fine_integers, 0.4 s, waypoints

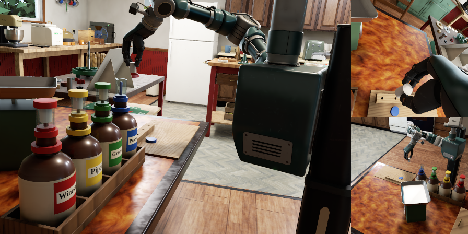R 570 -129 1090, -1 -1 -100, 99 -15 0, 16, tips 15 30 124, 24 61 126, 7 61 125, -10 42 58, -21 41 52. Base. Camera -111 764 1202, 47 -84 -25, -86 -50 7
57006,-12937,108984,23800,20451,-153,1565,1465,3036,12437,2413,6103,12572,659,6099,12539,-966,4238,5766,-2121,4059,5242,0,0,0

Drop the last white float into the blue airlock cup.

52807,-2325,111118,22557,21892,-60,106,1555,3830,12249,2310,5632,12452,645,5844,12443,-975,4255,5749,-2129,4061,5277,1,7,0
